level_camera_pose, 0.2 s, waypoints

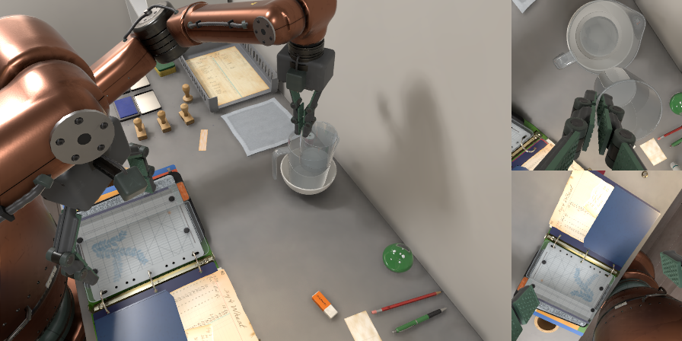R -193 467 276, 0 100 0, -33 0 -94, 138. L 95 589 604, 5 100 -4, 87 -6 -49, 5. Camera 870, -1 77 63, 100 1 0
R452617319500600500467500406138 L524647401505600496587494451005

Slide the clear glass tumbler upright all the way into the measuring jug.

L526647415506600497587494451000
